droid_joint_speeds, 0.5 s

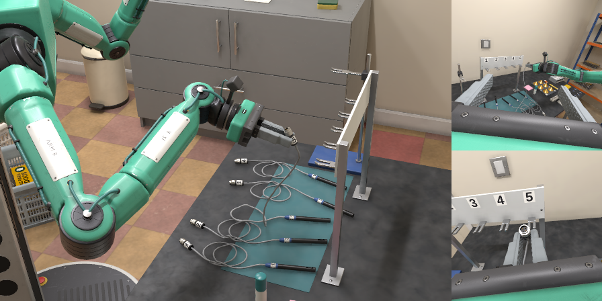R joints 28 59 -31 123 -3 -82 -111, 625 -443 339, 82 -48 -29, -50 -87 4, 15. L joints 38 30 -5 123 -82 69 -18, 520 132 529, 25 -97 -7, -97 -25 2, 110. Torso joints 759. Camera 272 -1490 1052, 17 81 -56, 97 -23 -4

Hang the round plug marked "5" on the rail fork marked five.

[0.23, -0.03, 0.05, -0.33, 0.67, 0.00, -0.29, 1.00, 0.00, 0.00, 0.00, 0.00, 0.00, 0.00, 0.00, 0.00, 0.000]
